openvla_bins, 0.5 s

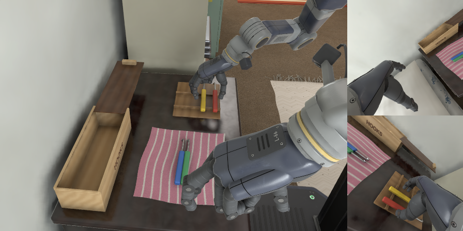R 111 -67 979, 0 76 65, -100 -6 7, 61, tips 15 8 125, 24 85 126, 6 85 126, -10 40 66, -22 39 60. L 83 111 401, 0 77 64, 100 6 -8, 96, tips 15 12 123, 24 -105 124, 6 -106 125, -10 -40 66, -21 -39 60. Base. Camera 626, 0 -76 -64

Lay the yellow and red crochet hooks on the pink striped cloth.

129 136 135 128 128 128 163 128 128 128 128 128 128 128 128 128 128 128 128 128 128 128 128 128 128 128 128 128 255 128 128 128 128 128 128 128 128 128 128 128 128 128 128 128 128 128 128
